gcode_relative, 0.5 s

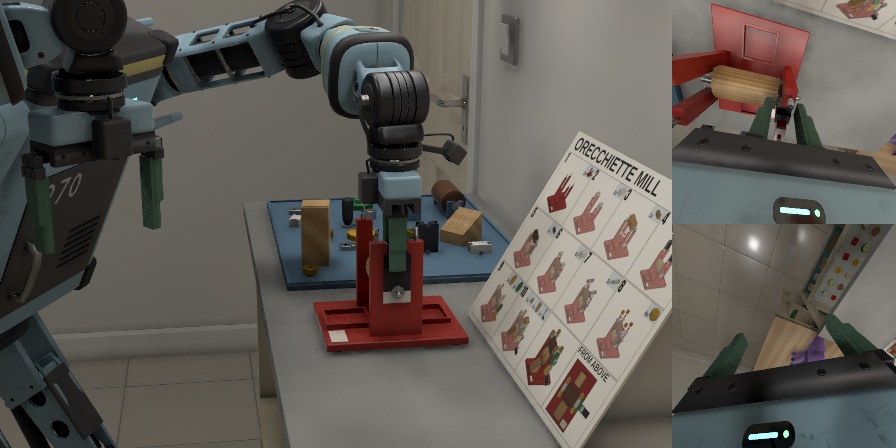R 383 -401 254, 0 0 -100, 48 88 0, 110. L 584 -20 122, 1 0 -100, 44 -90 0, 30. Base. Camera 907 -1251 543, -30 91 -28, 95 31 -1

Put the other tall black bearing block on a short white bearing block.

T2 G91 G1 X0.7 Y0.6 Z21.8 A0.0 B0.0 C0.0 S30.5
